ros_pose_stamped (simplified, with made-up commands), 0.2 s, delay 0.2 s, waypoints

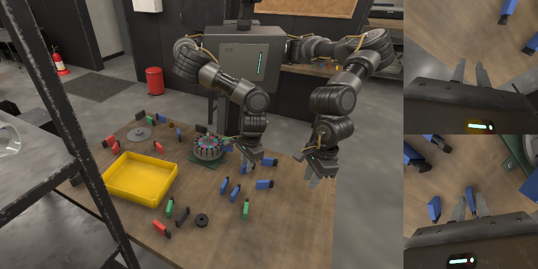R 509 19 34, 0 0 -100, -86 -51 0, 25. L 621 209 93, 0 0 -100, -99 -14 0, 25. Base. Camera 1118 -101 641, -80 -7 -60, -8 100 -1
right_pose: {position: {x: 0.5089, y: 0.0187, z: 0.0338}, orientation: {x: -0.869, y: 0.495, z: 0.001, w: 0.001}}
right_gripper: {position: 0.0248}
left_pose: {position: {x: 0.6210, y: 0.2095, z: 0.0926}, orientation: {x: 0.756, y: -0.654, z: 0.000, w: 0.000}}
left_gripper: {position: 0.0248}
base: {forward: 0.0000, left: 0.0000, turn_left: 0.000}

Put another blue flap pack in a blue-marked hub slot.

right_pose: {position: {x: 0.5091, y: 0.0189, z: 0.0270}, orientation: {x: -0.869, y: 0.495, z: 0.000, w: 0.001}}
right_gripper: {position: 0.0000}
left_pose: {position: {x: 0.6206, y: 0.2093, z: 0.0927}, orientation: {x: 0.756, y: -0.654, z: 0.001, w: 0.000}}
